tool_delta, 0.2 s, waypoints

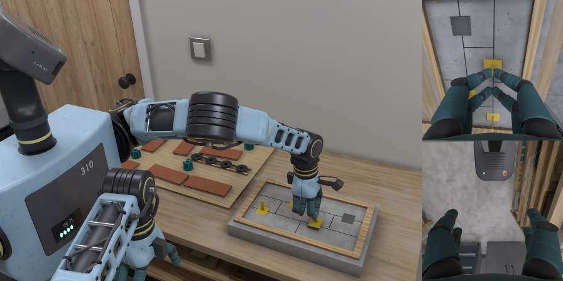R -161 621 526, 0 100 0, 48 0 88, 112, tips 19 -66 131, 19 66 131, -19 66 131, -19 -66 131. L 208 750 841, 10 99 3, -48 7 -88, 0, tips 19 7 131, 19 -7 131, -19 -7 130, -19 4 130. Base. Camera 832, -4 52 86, 100 7 0

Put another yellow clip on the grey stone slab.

R500500500 L499501505503502499501t500490495i500516491m500514493r500485492 B500500500
